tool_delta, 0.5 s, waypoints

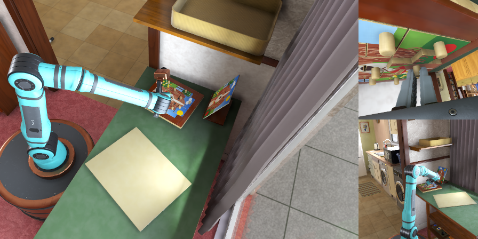R -20 1189 913, -7 65 76, -100 0 -9, 7. Camera 1239, 7 84 53, 100 -8 0

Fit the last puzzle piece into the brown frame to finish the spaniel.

R506500504500500500493
